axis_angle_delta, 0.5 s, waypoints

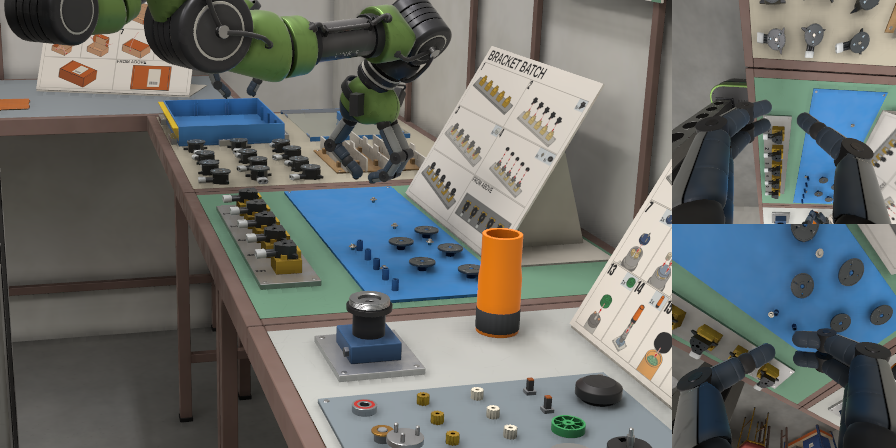R 454 7 916, 0 0 -100, 71 -71 0, 17, tips 0 -17 129, 12 17 130, -12 16 130. L 331 400 991, 0 0 -100, 100 -4 0, 28, tips 0 23 145, 12 -22 147, -12 -22 147. Base. Camera 13 -1514 1311, 24 93 -28, 97 -25 2

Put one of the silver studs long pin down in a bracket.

right position: 10.6 1.7 1.9; rotation: 0.01 -0.01 1.00 22.8; gripper: 1.7; thumb: 0.0 0.0 0.0; index: 0.0 0.0 0.0; middle: 0.0 0.0 0.0
left position: 0.0 0.0 0.0; gripper: 2.8; thumb: 0.0 -0.1 0.0; index: 0.0 -0.1 0.0; middle: 0.0 0.0 0.0
base: 0.0 0.0 0.0
